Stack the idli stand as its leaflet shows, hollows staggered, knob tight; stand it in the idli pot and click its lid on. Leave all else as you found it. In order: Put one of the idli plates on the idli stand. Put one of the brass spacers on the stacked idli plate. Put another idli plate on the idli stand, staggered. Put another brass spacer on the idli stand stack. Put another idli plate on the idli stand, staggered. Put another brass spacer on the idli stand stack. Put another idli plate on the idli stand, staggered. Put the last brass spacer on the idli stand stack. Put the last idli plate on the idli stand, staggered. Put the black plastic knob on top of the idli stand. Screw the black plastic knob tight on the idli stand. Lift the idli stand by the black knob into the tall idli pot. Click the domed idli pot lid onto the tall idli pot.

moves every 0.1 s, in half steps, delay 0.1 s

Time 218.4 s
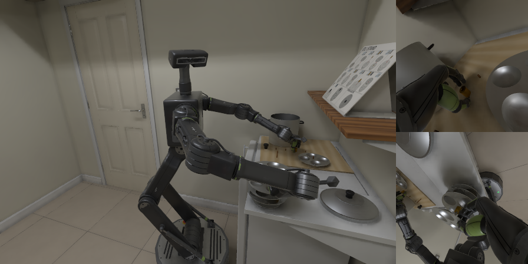C519 R573604417494495600507600506000t516546622i523558624m506557624r490543556l478542551e500563382 L655639547525594524432534435037t515478624i524426626m506426626r490460566l479461560e569578567

R501502498 L500506504
R500502500
R499504502
Lt500502501
hold
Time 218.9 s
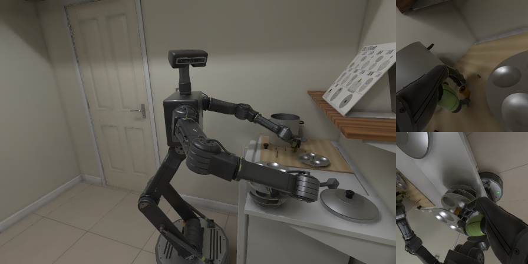C519 R574605417494495600507600506000t516546622i523558624m506557624r490543556l478542551e501563382 L655639547525594523432534435038t515479624i524426626m506426626r490460566l479461560e569578566

Lt500503501
L497506505t501503500
hold
Lt501504500
R498498503494502498500
R497500505488502497500
R497502505489502498500 Lt501504501
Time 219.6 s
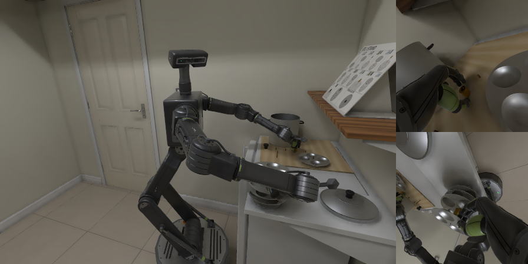C519 R574606417494495600507600505000t516546622i523558624m506557624r490543556l478542551e500563382 L655640547525594523432534435038t515479624i524426626m506426626r490460566l479461560e569578567

R498506503493502500500
R498510503494500501500
R500510504496500500500
Lt501505501
hold
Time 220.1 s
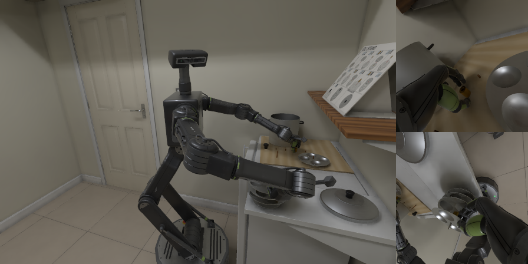C519 R574608417495503600508600497000t516546622i523558624m506557624r490543556l478542551e499563381 L655639547525594523432534435038t515479624i524426626m506426626r490460566l479461560e569578567

hold
R499512502 Lt500490501i500514500m500512500
R499526502503500499500 Lt500489500
R499520502 Lt500488499i500508499m500512499
R499504502 Lt500494499i500503499m500499499
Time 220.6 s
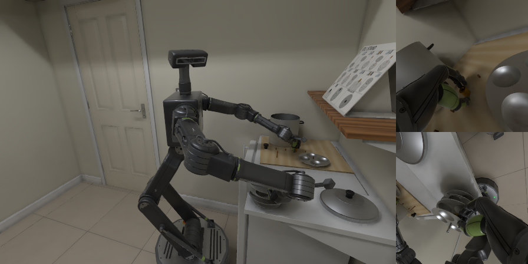C519 R574612417495503600508600497000t516546622i523558624m506557624r490543556l478542551e500564382 L655640547525594523432534435023t515473625i524436626m506434626r490460566l479461560e569578567

R496498502500502500500 Lt501496498i499505498m500503498r500500499l500500499
Lt502489497i498509498m499507497r500500497l500500498
Lt503481493i498513496m499512495l501500497
L496498502t502483495i498511497m499509497r500500497
L496488502t502482493i498511496m500509496r500500497l501499497
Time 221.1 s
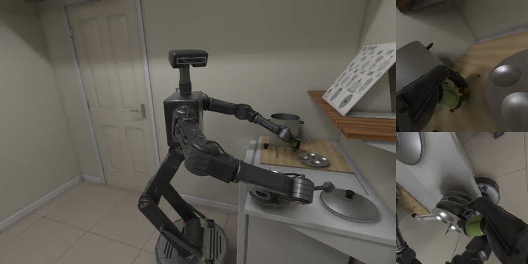C519 R574613417496503600508600497000t516546622i523558624m506557624r490543556l478542551e499564382 L655640548525594524432534435015t515468624i524439625m506437625r490460564l479461558e569579567

L498478503t501484495i498509497m500509497
L498470503t500487496i499507498m500507498r500500497l500500498
L498466503r500500497l500500498
L497454501l500500498e507468507
L498446503m500507497r499499497l500499498e508466510
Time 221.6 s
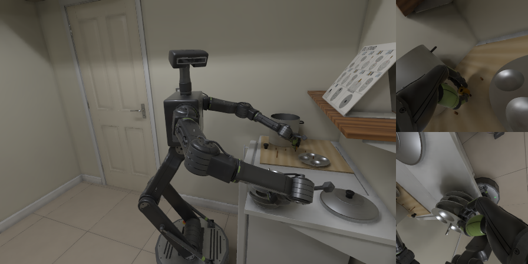C519 R574613417496503600508600497000t516546622i523558624m506557624r490543556l478542551e499564382 L655635548525594524432534435013t516467624i524441625m506437625r491460560l479460554e570576569

Re509496501 L498450503e505474508
L498464503
L499480502t500487496i498505498r500499499l500499499
Lt499488496m500506498
Lr500499499l500499499
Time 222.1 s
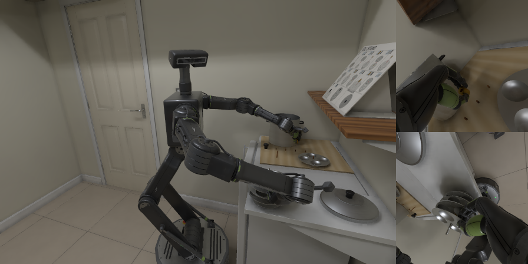C519 R574613417496503600509600497000t516546622i523558624m506557624r490543556l478542551e499563382 L655625548525594524432534435013t516468624i524441625m506438625r490459557l478459552e571569572

Li499505498r500499499
Lr500498499
hold
Rt500512494i499495498m500495498 L490486494500506500500
R499496502t500501500i500499500m500499500 L477466476499516502500t501486496m500507497
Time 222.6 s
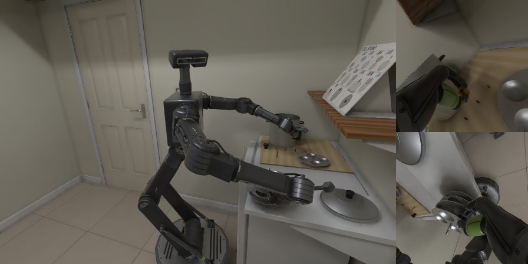C519 R574613417496503600508600497000t516546622i523558624m506557624r490543556l478542551e499563382 L655625548525594524432534435014t514468624i523441625m506437625r490457556l478458551e571569572

R499494502t500498500i500502500m500502500 L466442457499526502500i499506499
R497492501t500496500i500504500m500504500 L455426441498534503500i499506498
R498494496i500504500m500504500 L447418431500538504500e500448526
R498498492m500503500 L444418424500540504500t500487496i499505498e497450519
R500500481i500498500 L442430420500544504500e497456512
